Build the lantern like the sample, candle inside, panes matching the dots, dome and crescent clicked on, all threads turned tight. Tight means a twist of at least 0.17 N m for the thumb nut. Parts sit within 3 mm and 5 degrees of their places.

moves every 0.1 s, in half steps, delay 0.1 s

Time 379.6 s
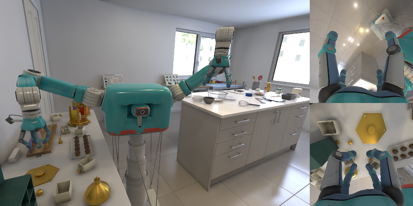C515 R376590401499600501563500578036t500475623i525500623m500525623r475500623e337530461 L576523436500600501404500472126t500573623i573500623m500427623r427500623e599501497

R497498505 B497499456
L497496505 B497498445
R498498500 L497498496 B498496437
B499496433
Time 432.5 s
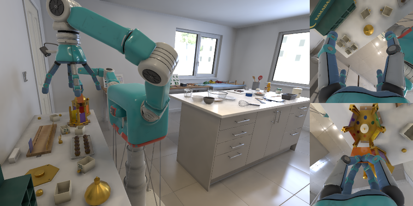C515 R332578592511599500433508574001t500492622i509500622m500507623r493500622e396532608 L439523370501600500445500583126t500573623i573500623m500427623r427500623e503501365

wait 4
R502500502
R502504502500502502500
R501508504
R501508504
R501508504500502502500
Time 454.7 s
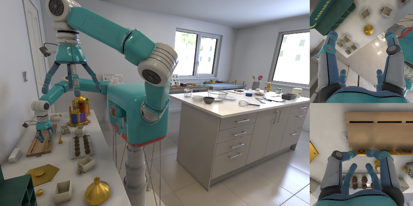C515 R337623466500600500530500595036t500475623i524500623m500524623r475500623e347545534 L439523370501600500445500583126t500573623i573500623m500427623r427500623e503502365

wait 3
R502506502t500505500i495500500m500494500r505500500
R502514502
R502524502m500494500r505500500
R500530502502500500500t500505500i495500500m500494500r505500500
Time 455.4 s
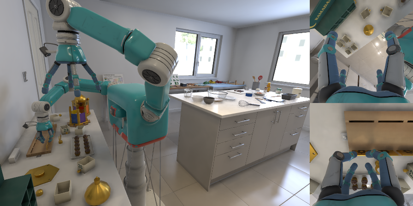C515 R337625467500600500530500595027t500480623i521500623m500520624r479500623e347547534 L439523370501600500445500583126t500573623i573500623m500427623r427500623e503502365

R500528502i495500500m500494500r505500500
R500518502t500505500i495500500m500494499r505500500
R502508502t500505500i495500500m500494499r505500500
Rt500505500i495500500m500494500r505500500
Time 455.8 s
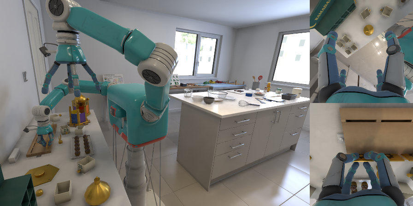C515 R337631467500600501530499595016t500485623i516500623m500514623r484500623e347549533 L439523370501600500445500583126t500573623i573500623m500427623r427500623e503502365

R502498500t500505500i495500500m500495500r506500500
Rt500505500i495500500m500495500r506500500
Rt500505500i495500500m500494500r506500500
Rt500499500i494500500m500499500r506500500
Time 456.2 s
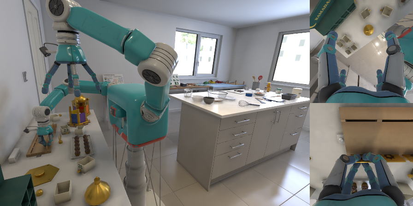C515 R337631467500600501530499595006t500490624i511500624m500509624r490500624e347549533 L439523370501600500445500583126t500573623i573500623m500427623r427500623e503502365

Rt500505497i492500496m500492495r508500496
Rt500513491i481500487m500480486r519500487
Rt500521486i472500478m500471477r528500477
R500494502t500521485i471500476m500470475r529500475
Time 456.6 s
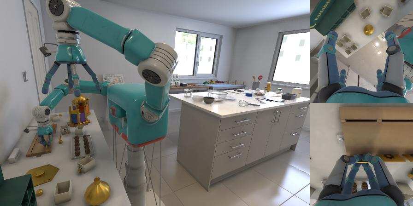C515 R337631467500600501530499595002t500492622i508500623m500507623r493500623e347550533 L439523370501600500445500583126t500573623i573500623m500427623r427500623e503502365

R500484502t500520486i472500477r528500477
R503468504498502500500m500471476
R502448512498506498500t500519487
R502434528500512498500
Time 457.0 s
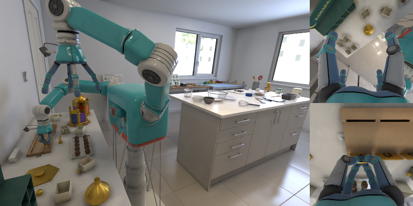C515 R337627467500600500531500595001t500492622i508500623m500507623r493500623e347546536 L439523370501600500445500583126t500573623i573500623m500427623r427500623e503502365

R506430554500518500500e507452560
R508436578498524500500e513452583
R508444592498528498500e519462596
R509454598498530498500e528468601
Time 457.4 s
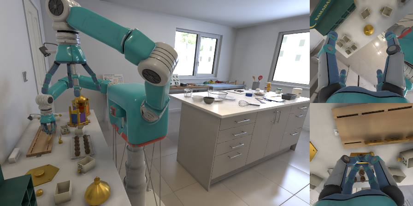C515 R338614478500600499543501590001t500492622i508500623m500507623r493500623e349538547 L439523370501600500445500583126t500573623i573500623m500427623r427500623e503501365

R509458600498530500500
R512460601498530500500
R512460601498530498500
R510460602498530498500
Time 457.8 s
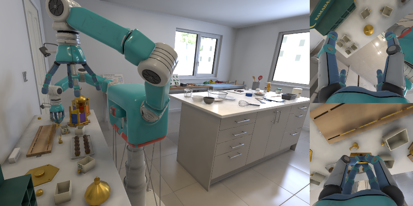C515 R339605500500600497562503578001t500492622i508500623m500507623r493500623e356532570 L439523370501600500445500583126t500573623i573500623m500427623r427500623e503502365

R509460600498530500500
R509460600498530500500
R510460602498530500500
R510462602498530500500
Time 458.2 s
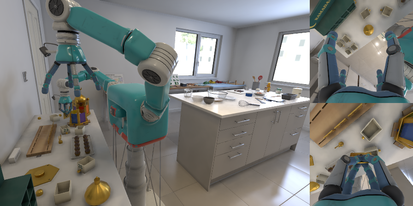C515 R341596525499600494580504559001t500492622i508500623m500507623r493500623e375531595 L439523370501600500445500583126t500573623i573500623m500427623r427500623e503501365

R510464602498530500500
R510466604498528500500
R512474605498528500500
R510482604498528502500e583520542
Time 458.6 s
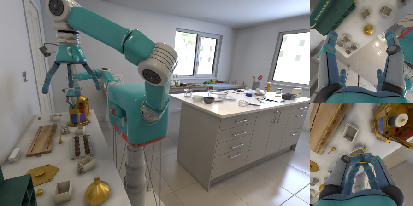C515 R343589548497600492592506540001t500492622i508500623m500507623r493500623e395533608 L439523370501600500445500583126t500573623i573500623m500427623r427500623e503501365

R508490592498526502500
R508498578500520500500
R507502556500512500500
R503502532500506500500
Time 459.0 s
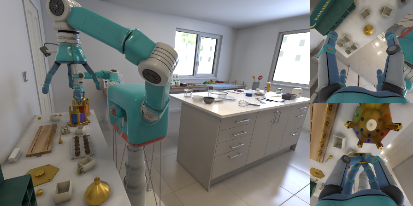C515 R345588567495599491597507523001t500492622i508500623m500507623r493500623e408536613 L439523370501600500445500583126t500573623i573500623m500427623r427500623e503501365

R500500516
R501500508
hold
hold
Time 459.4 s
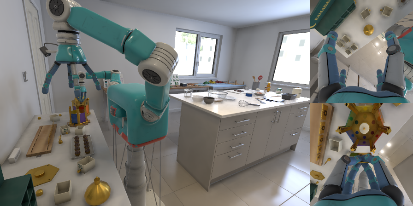C515 R345588570495599491597507521001t500492622i508500623m500507623r493500623e409536614 L439523370501600500445500583126t500573623i573500623m500427623r427500623e503501365

hold
hold
R500496500500502500500
hold
R502498500500500500500
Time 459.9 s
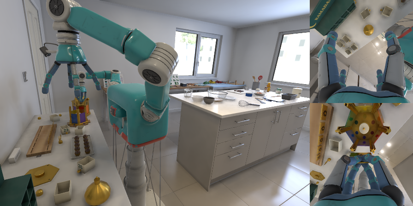C515 R345588570495599491598507521001t500492622i508500623m500507623r493500623e409536613 L439523370501600500445500583126t500573623i573500623m500427623r427500623e503501365

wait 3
R500500502
R500504502498500500500
R502508502
R502508500
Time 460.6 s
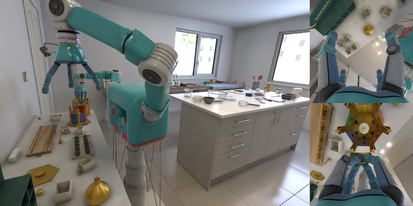C515 R345589570495599491598507521001t500492622i508500623m500507623r493500623e410536614 L439523370501600500445500583126t500573623i573500623m500427623r427500623e503501365

R502508500498500498500
R502508500
R502510500t500518488i472500476m501471477
R502510500
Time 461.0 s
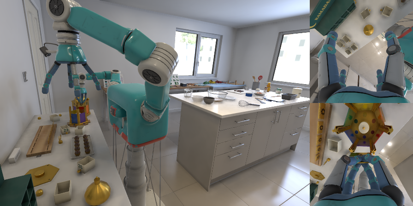C515 R346592570496599490598507521001t500492622i508500623m500507623r493500623e410536614 L439523370501600500445500583126t500573623i573500623m500427623r427500623e503501365

R502508500
R502504500
R502504500
R504502499
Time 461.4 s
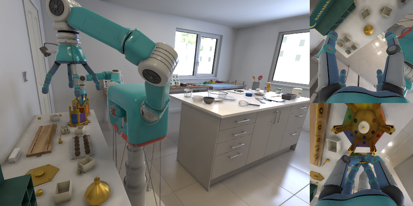C515 R346594570495599490598507521001t500492622i508500623m500507623r493500623e410536614 L439523370501600500445500583126t500573623i573500623m500427623r427500623e503501365

R504502501
R505502503
R503502504
R500502502504500497500
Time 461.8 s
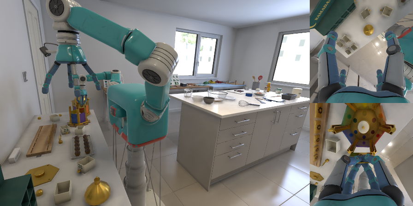C515 R346595570495599490598507521001t500492622i508500623m500507623r493500623e410536614 L439523370501600500445500583126t500573623i573500623m500427623r427500623e503501365

R500504500505500495500
R498504498507500495500
R498504498507500495500
R499504496507500495500
